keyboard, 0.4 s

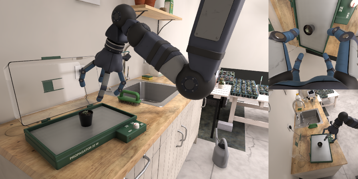R -117 173 593, -34 91 23, 13 29 -95, 104, tips 0 -60 147, 60 0 147, 0 60 147, -60 0 147. Base. Camera 388, 1 29 96, 100 -3 0

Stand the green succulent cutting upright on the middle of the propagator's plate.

esc
